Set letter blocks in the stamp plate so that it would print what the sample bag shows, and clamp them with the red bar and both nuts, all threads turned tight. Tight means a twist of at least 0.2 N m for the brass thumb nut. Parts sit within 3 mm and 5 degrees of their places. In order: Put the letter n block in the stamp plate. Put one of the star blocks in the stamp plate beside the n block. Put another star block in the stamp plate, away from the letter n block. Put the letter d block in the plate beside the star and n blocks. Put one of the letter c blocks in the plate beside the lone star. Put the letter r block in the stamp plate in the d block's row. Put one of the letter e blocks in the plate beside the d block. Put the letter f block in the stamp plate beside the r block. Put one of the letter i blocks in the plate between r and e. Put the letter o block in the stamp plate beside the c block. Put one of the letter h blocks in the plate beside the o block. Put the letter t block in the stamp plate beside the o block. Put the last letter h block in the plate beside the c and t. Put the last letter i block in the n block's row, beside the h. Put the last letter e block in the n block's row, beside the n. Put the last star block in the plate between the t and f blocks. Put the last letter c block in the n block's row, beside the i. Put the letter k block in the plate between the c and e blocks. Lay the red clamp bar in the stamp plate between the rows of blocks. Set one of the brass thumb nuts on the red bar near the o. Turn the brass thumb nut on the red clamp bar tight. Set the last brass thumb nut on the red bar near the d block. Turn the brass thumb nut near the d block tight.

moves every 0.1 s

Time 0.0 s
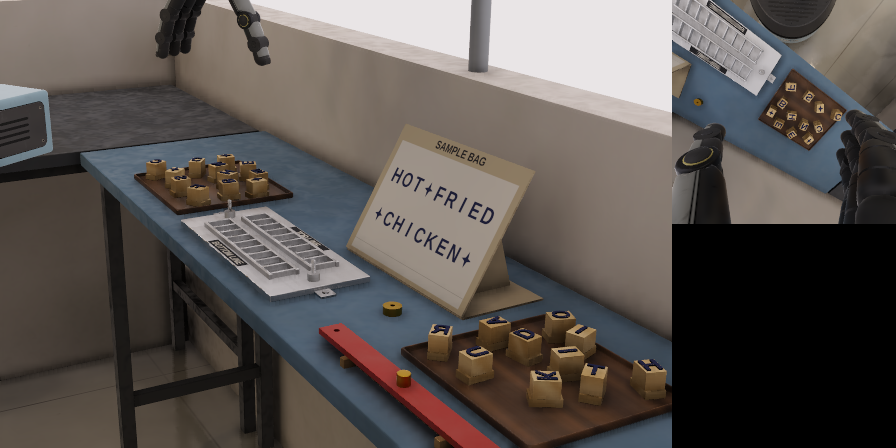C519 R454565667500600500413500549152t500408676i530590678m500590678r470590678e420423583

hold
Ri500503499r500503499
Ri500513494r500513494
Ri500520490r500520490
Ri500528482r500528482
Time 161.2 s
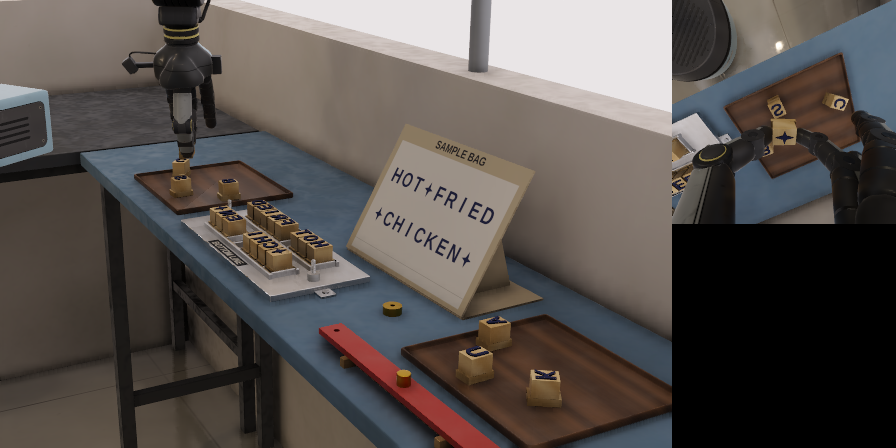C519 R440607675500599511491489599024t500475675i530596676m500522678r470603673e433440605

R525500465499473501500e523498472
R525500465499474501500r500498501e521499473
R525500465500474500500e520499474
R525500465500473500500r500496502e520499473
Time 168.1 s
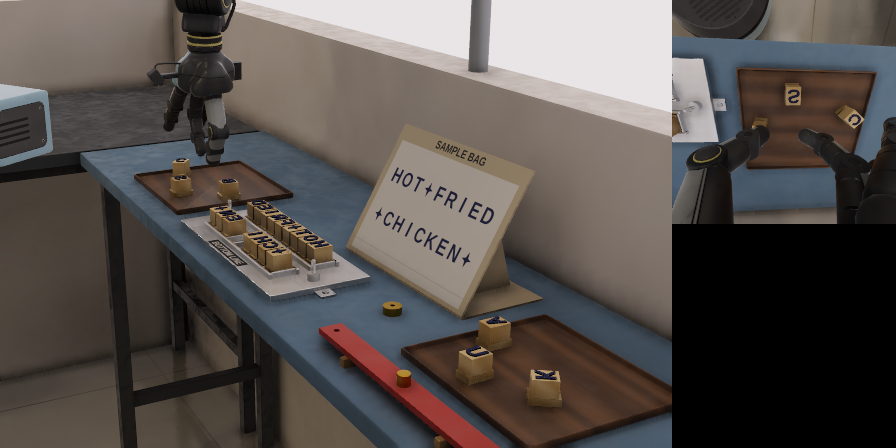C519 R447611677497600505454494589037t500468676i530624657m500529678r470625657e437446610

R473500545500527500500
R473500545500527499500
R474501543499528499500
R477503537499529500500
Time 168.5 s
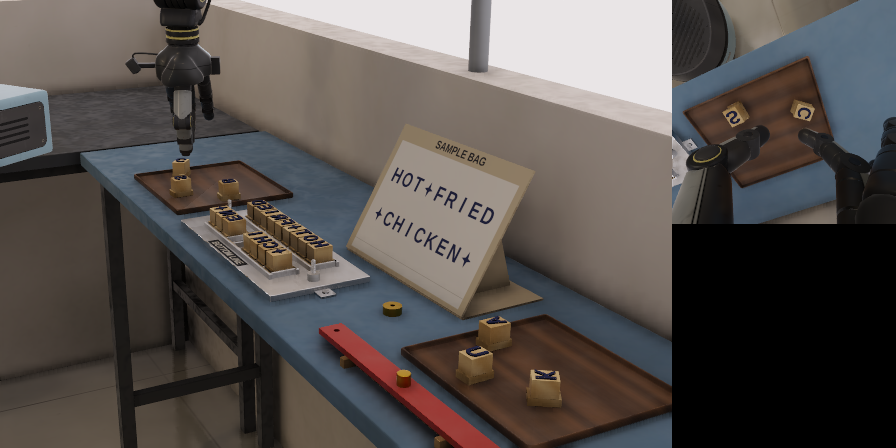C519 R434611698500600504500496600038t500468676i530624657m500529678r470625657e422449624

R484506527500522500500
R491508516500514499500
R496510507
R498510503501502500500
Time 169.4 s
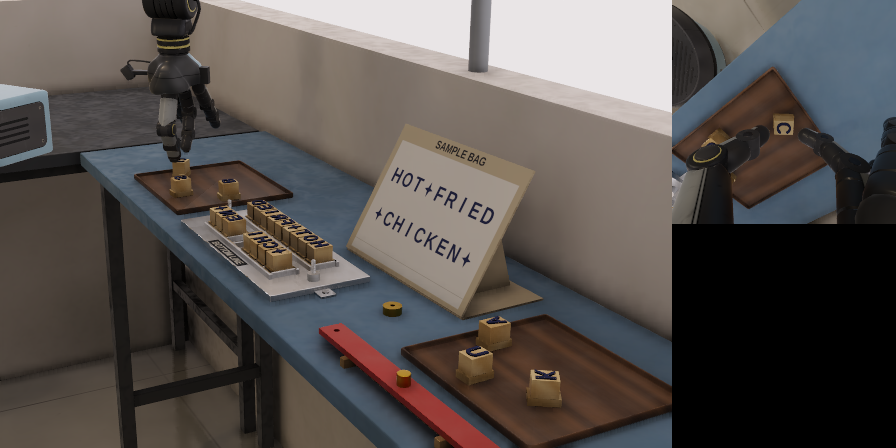C519 R430616704501600504518496598038t500468676i530624657m500529678r470625657e415455633

R500504500
R500510501
R500515501500499500500
R500517500
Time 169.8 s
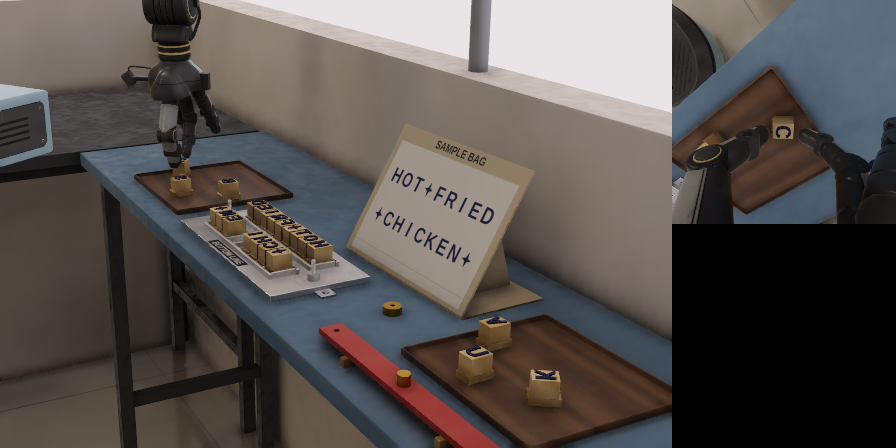C519 R430620704501600504518496598038t500468676i530624657m500529678r470625657e415457635

R500513499500500500500
R500508499t500501500m500499500
R500503500t500504500m500495500
Rt500508500m500492500
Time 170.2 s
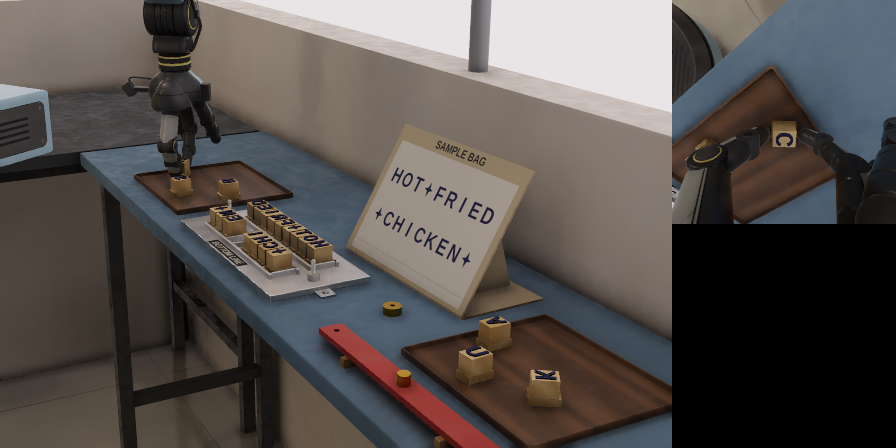C519 R430624704501600504518496598037t500469676i530624657m500529678r470625657e416460637

Rt500501500m500499500
Rt500505499i500497502m500493498r500498501
Rt500501500i500500501m500497499r500499500
Rt500507498i500496503m500489497r500496503
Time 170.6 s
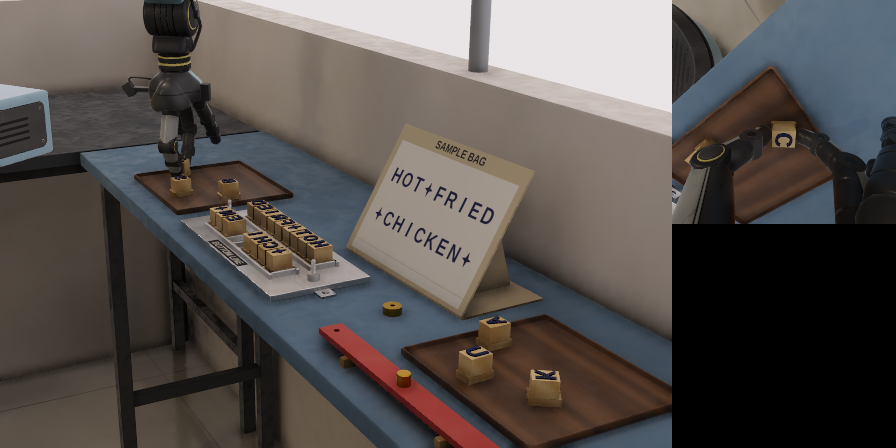C519 R430624704501600504518496598027t500473675i530622659m500524677r470623658e416460637

Rt500511497i500494505m500484495r500493505
Rt500512496i500492506m500482494r500492506
R501499500t500512496i500492506r500492506
R501497500i500492506r500492505
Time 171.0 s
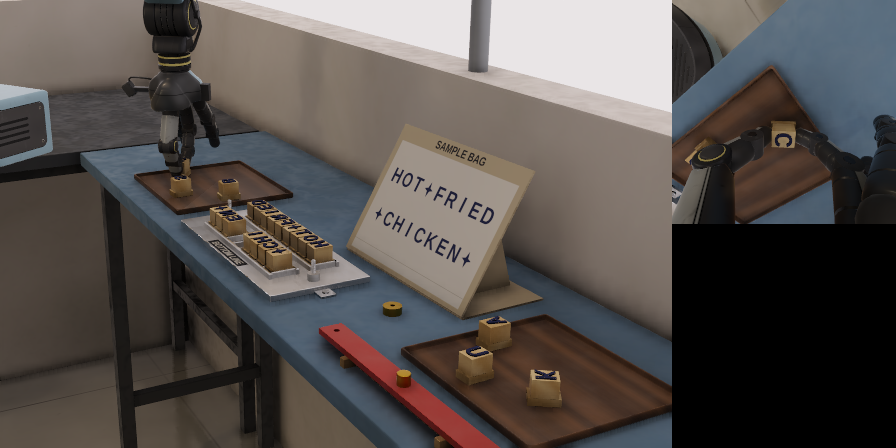C519 R430624704501600504518496598024t500474675i530615664m500522677r470615664e416460637

R500493500i500492505r500492505
R499487500i500492505r500492505
R500478500i500492505r500494504
R501472499500499500500i500492505r500494504
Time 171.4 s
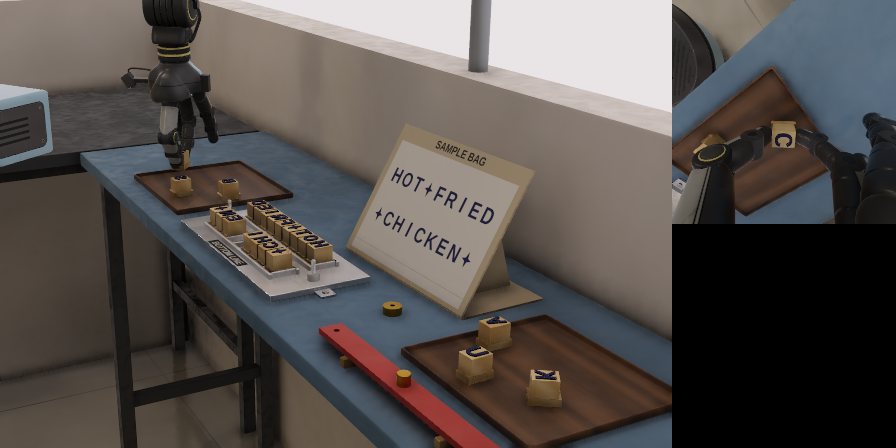C519 R430618704501600504518496598024t500474675i530606670m500522677r470606669e415456634

R502472494500496500500i500492504r500494504
R504476488500491500500i500491504r500494504
R510482478499482500500i500493503r500493504
R515488466499474500500r500493503
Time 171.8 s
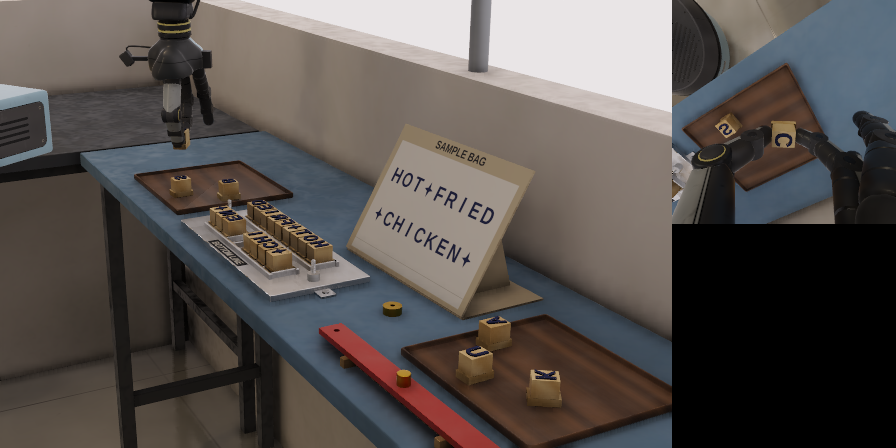C519 R432608699501600504503496600024t500474675i530597675m500522677r470600674e417448626

R519495455500469501500
R521498448500467501500
R522500446500468501500
R522500447499470500500
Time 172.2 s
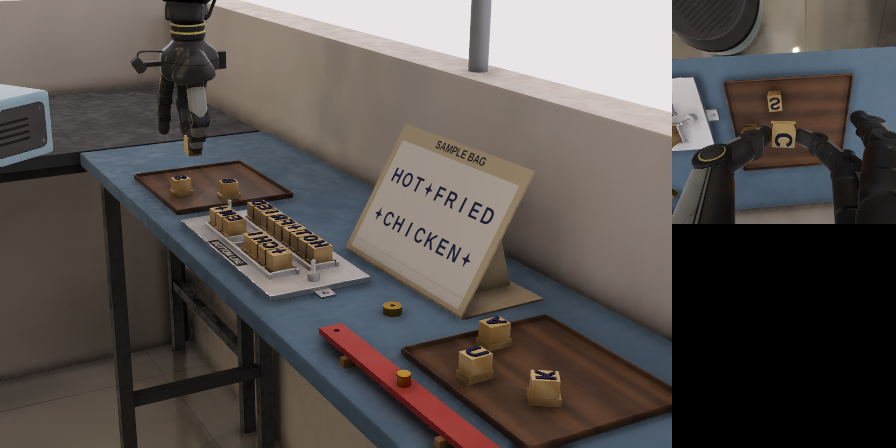C519 R441607678498600504457496590024t500474675i530595676m500522677r470594676e430442610

R522500448499470500500
R521500448499470500500
R521500448500470501500
R520500450500471501500
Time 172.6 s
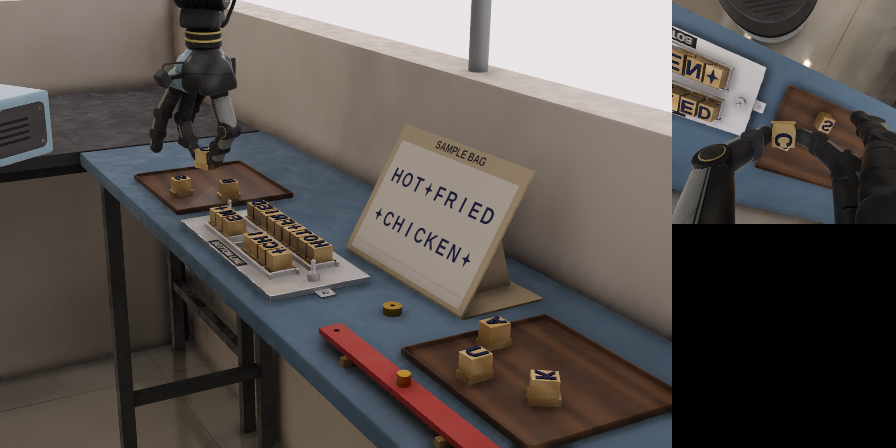C519 R450607656497600503421496562024t500474675i530595676m500522677r470594676e441439594

R521500451499471500500e524497458
R520500451499471500500e522498458
R520500451500472500500
R520500451500472500500
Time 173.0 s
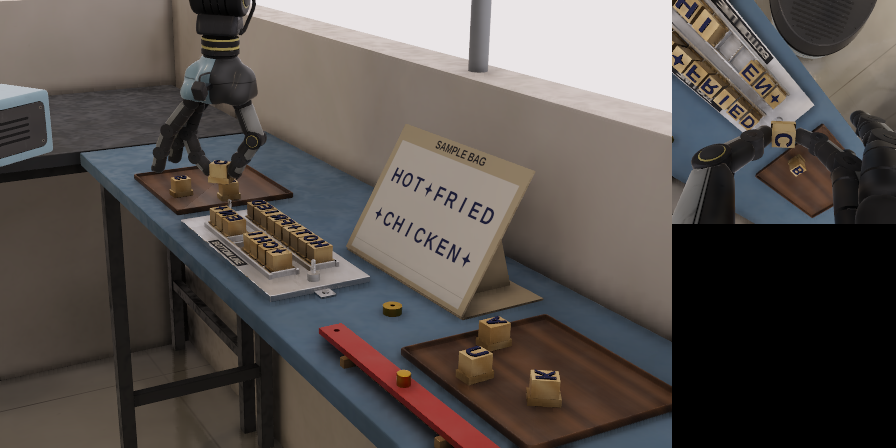C519 R458607637496600501404496527024t500474675i530595676m500522677r470594676e450438576

R519500452500472500500
R519500452499472500500
R519501454499472500500
R517503459500471500500
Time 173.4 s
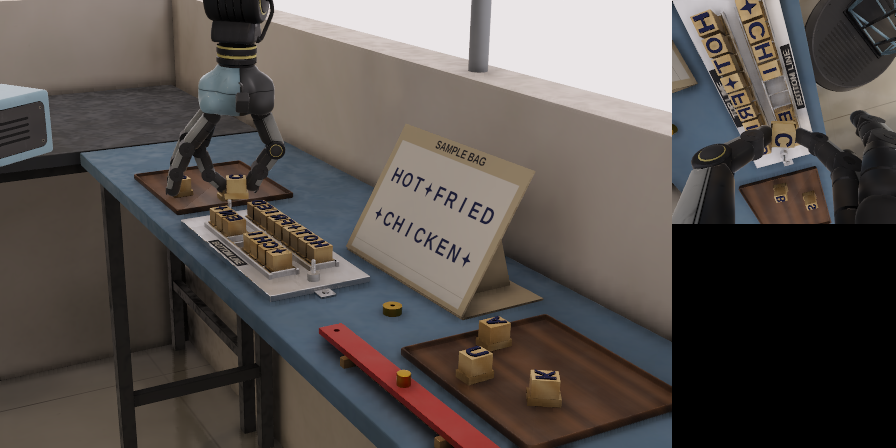C519 R467607616496600500401496485024t500474675i530595676m500522677r470594676e456438557

R514506467500475500500
R509510477499482500500
R504511489499490500500
R502510496
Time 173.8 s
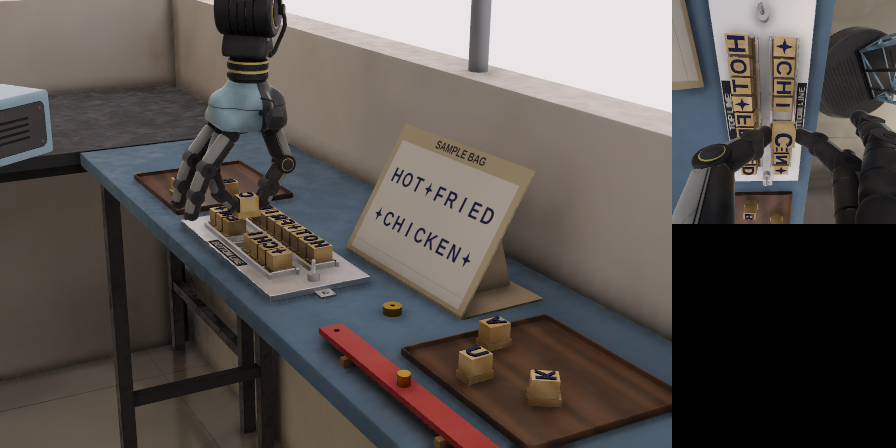C519 R472611603496600498412496453024t500474675i530595676m500522677r470594676e460441549

R501507499
R500504500500500500500
hold
hold
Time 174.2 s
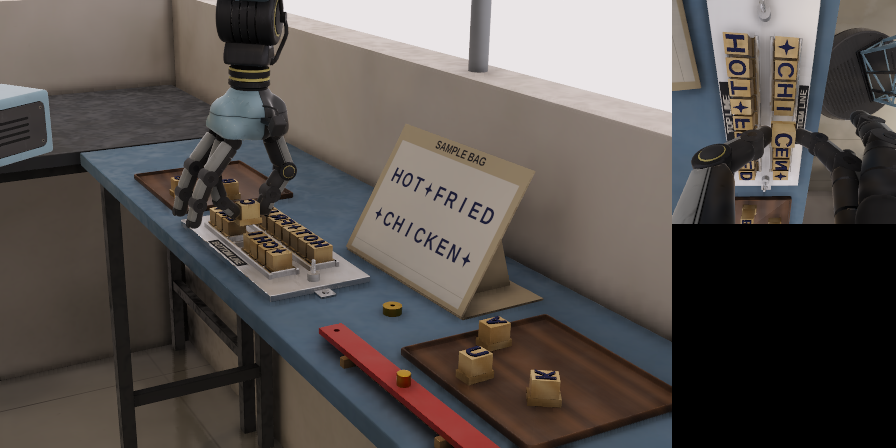C519 R472613603496600498412496452024t500474675i530595676m500522677r470594676e461442550

hold
hold
R500502499
R500505499
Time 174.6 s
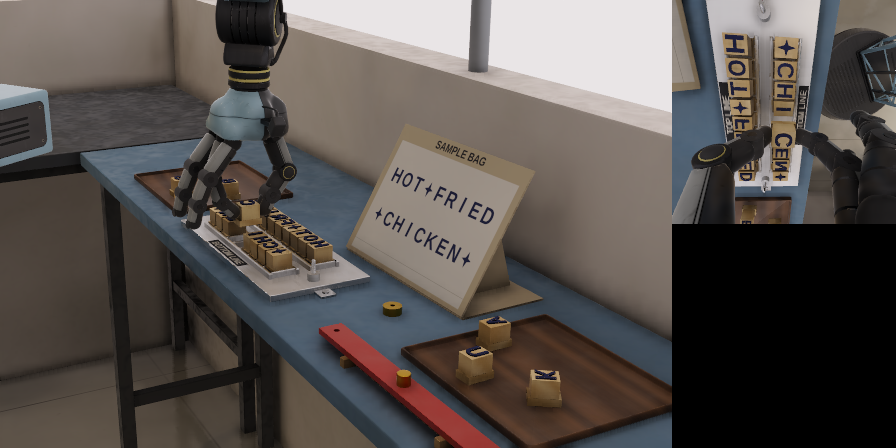C519 R472613603496600498412496452024t500474675i530595676m500522677r470594676e462442550

R500511500
R500515500
R500515500
R500512500
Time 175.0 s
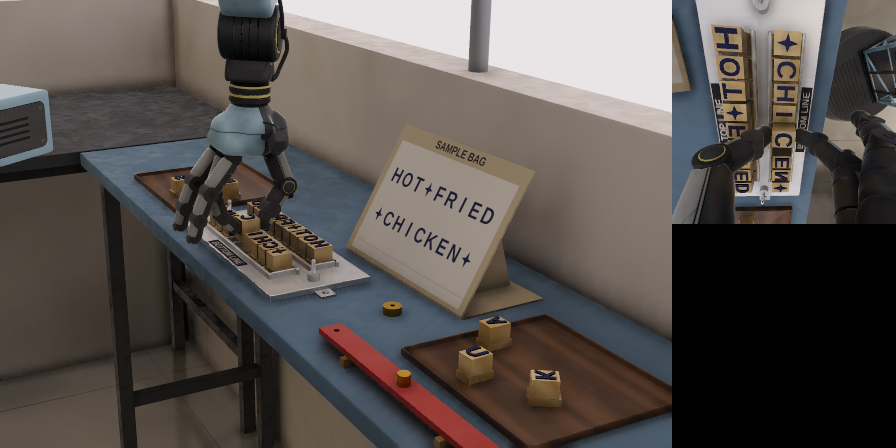C519 R472619603496600498412496452024t500474675i530595676m500522677r470594676e465446553

R500509500
R500506500
R500505500
R499505500
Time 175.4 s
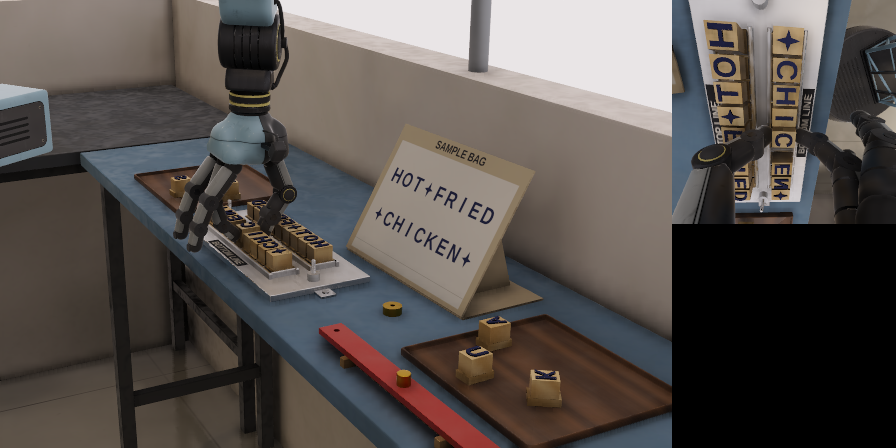C519 R472622603496600498412496452024t500474675i530595676m500522677r470594676e466448556

R499505500
R500503500
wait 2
Rt500509498m500487496
R500499500t500503499m500495499
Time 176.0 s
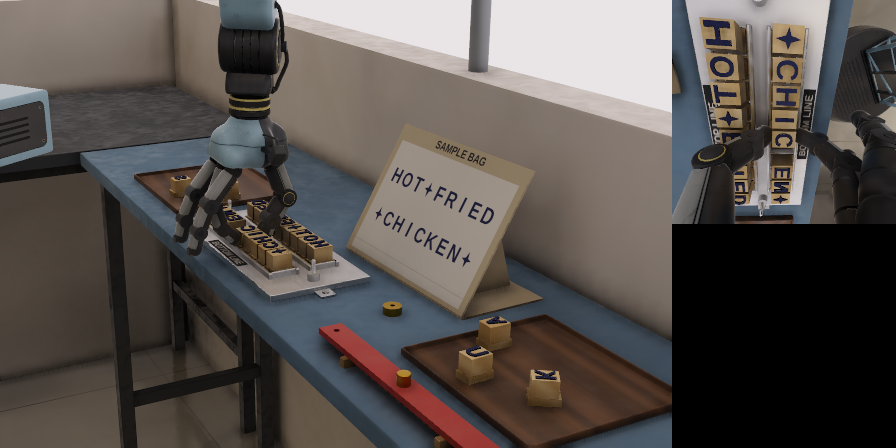C519 R472623603496600498412496452024t500474675i530595676m500522677r470594676e467448557

Rt500499500m500501500
hold
Rt500499500
Rt500499500m500500499
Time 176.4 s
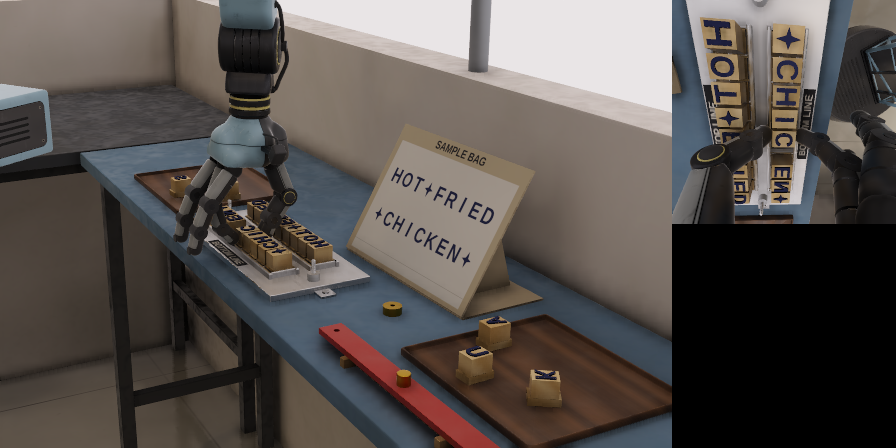C519 R472623603496600498412496452028t500473675i530595676m500524678r470594676e467448557

Rt500498500i500502499m500502500r500502499
R499499500t500498500
R499496500m500502500
R500493500i500505498r500505498
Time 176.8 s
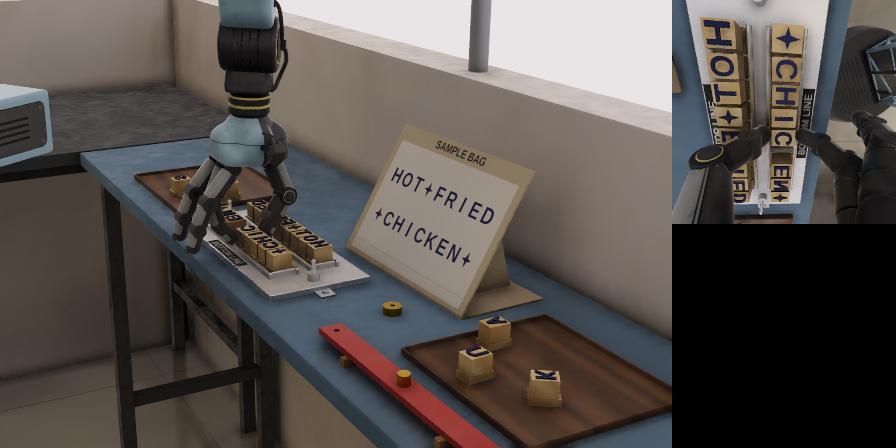C519 R472623603496600498412496452031t500471675i530596675m500526677r470596675e466448556

R500485499i500512494r500512494
R501479499500501500500t500498500i500516491m500503500r500519489
R503478495500506500500i500516490r500519488
R505483488500513500500i500515490m500502501r500516489
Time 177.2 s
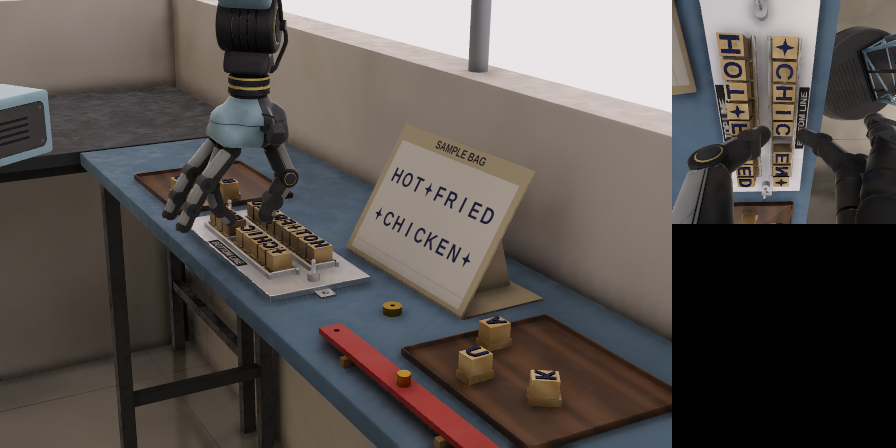C519 R473614602497600498410496456035t500470676i530611667m500528677r470613666e462443551

R511488477500524500500i500512491r500510493
R517492465500535500500i500508493r500507495
R525496451500543500500i500504496
R531499441500547500500
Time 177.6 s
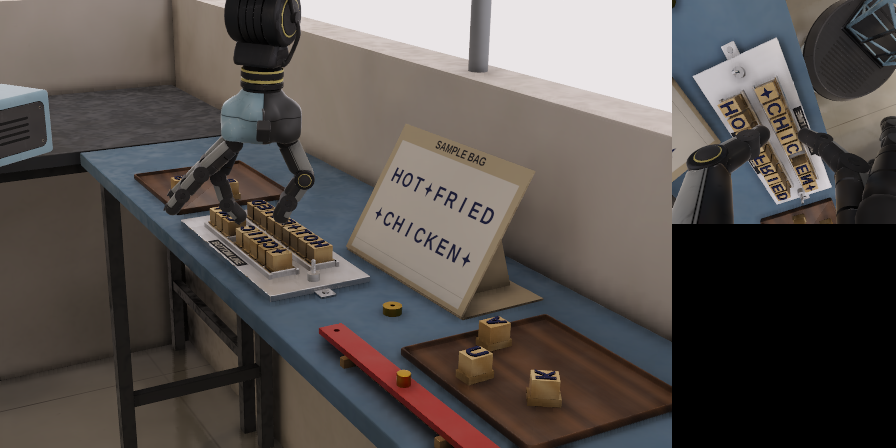C519 R480611587496600500400496503037t500469676i530623658m500529678r470623658e457438543

R534500437500548500500i500502499r500502498
R535500438500548500500
R536500440500548500500
R537500441500548500500
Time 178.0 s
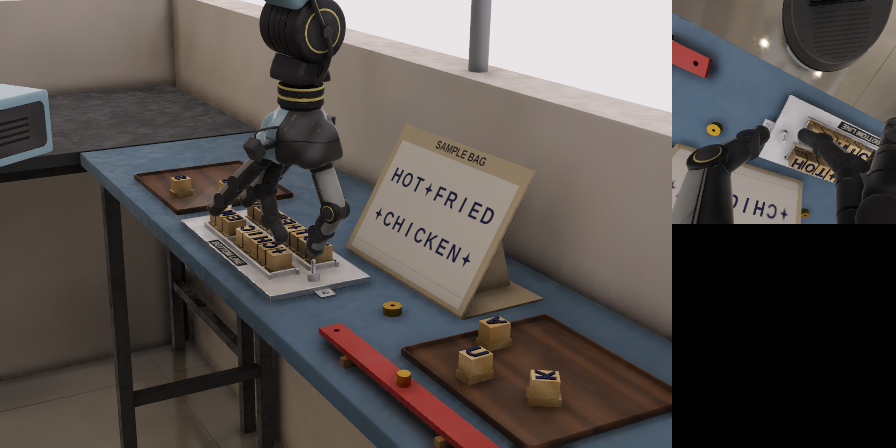C519 R495611561497600503427496569037t500469676i530625657m500529678r470623659e455438529

R539500442499548500500
R541500443499548500500
R543500445499548500500
R545500446499548500500
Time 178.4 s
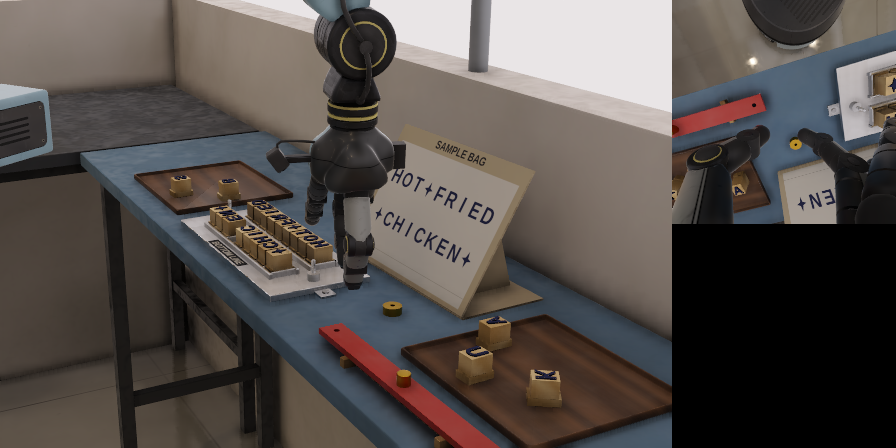C519 R513611537499600505492495600037t500469676i530625657m500529678r470623659e457442520

R546500449499548500500
R548500450499547499500
R550501451499547499500
R552501453499548500500
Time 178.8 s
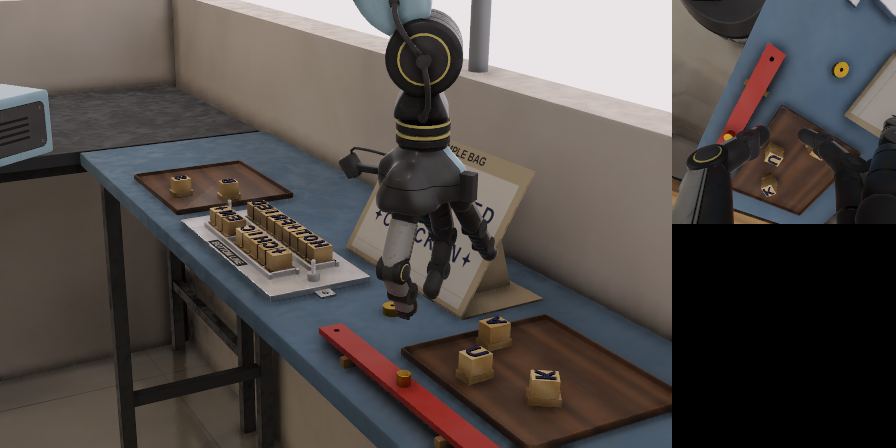C519 R534611515502600504560496580037t500469676i530625657m500529678r470623659e464449518

R553500454499548500500
R552500456499547499500e525528504
R545501463498544499500e523528506
R536504472499540499500e521526509
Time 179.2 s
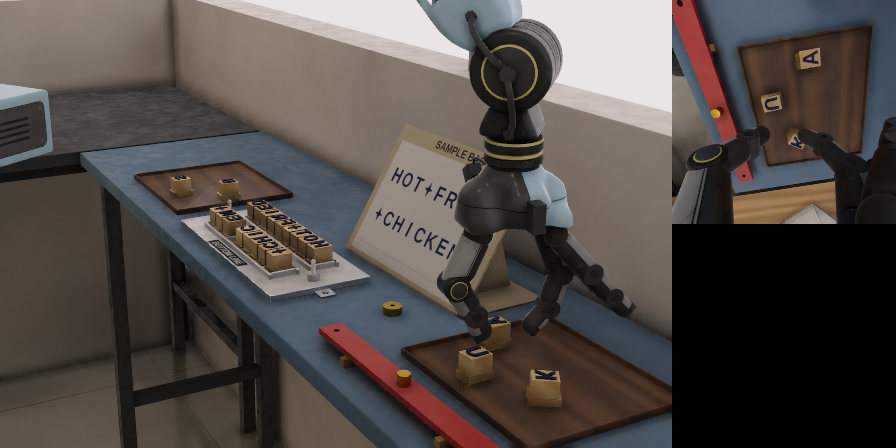C519 R556611496503600502598497521037t500469676i530625657m500529678r470623659e475461519

R525506482499529499500e517520508
R515508489499517499500
R506510495499507499500
R501511500
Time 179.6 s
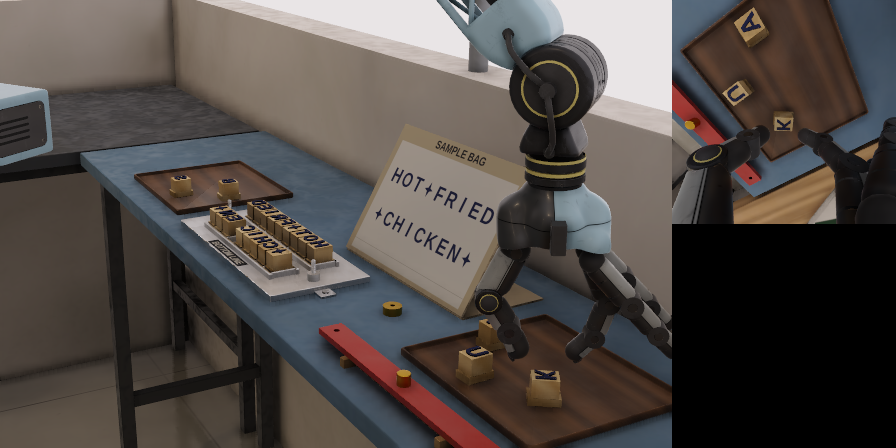C519 R563614490504600500599497490037t500469676i530625657m500529678r470623659e481468521

R499507501
hold
R500500500500500500500
hold
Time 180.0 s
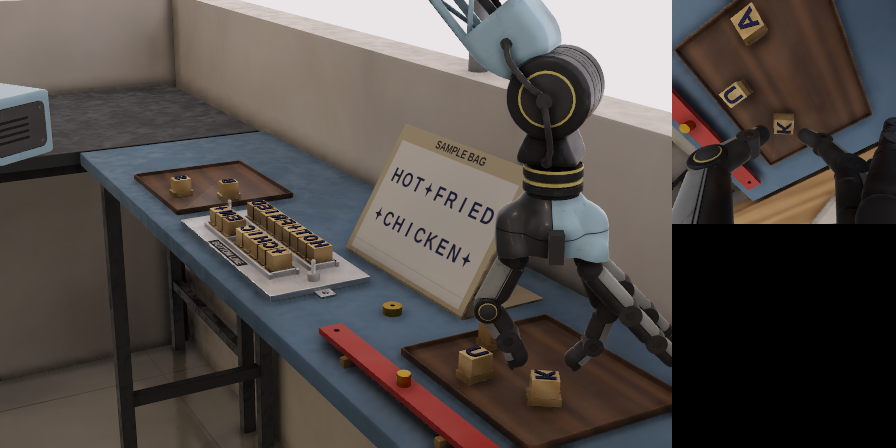C519 R563616490504600500599496490037t500469676i530625657m500529678r470623659e481469521

hold
hold
R500504500
R501509500
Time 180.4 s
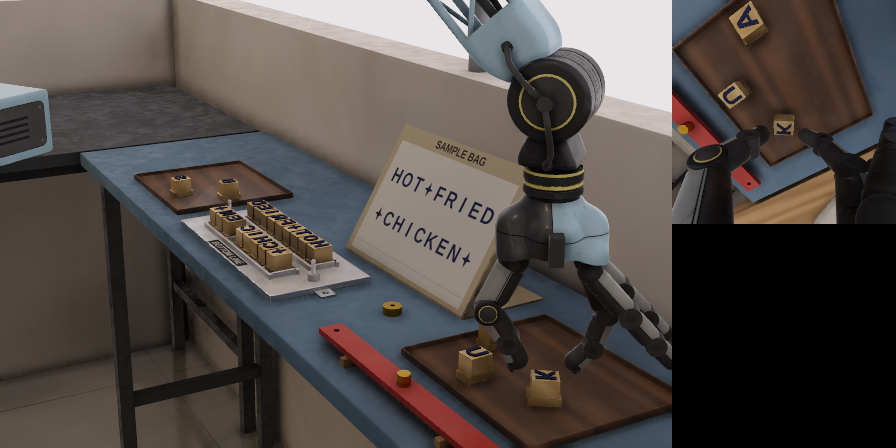C519 R564617490504600500599496490037t500469676i530625657m500529678r470623659e481470521

R501514500500501500500
R500516500
R499514500
R500508500t500501500m500498500r500502498
